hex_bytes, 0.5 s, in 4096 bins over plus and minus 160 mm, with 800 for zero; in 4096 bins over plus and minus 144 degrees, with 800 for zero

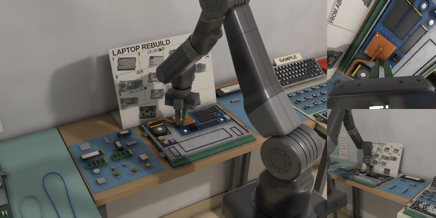R 59 794 1198, 0 100 1, 94 0 -35, 12. Base. Camera 835, 0 52 85, 100 1 0

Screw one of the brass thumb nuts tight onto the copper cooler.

80B8058018017FEB5BFF0800800800
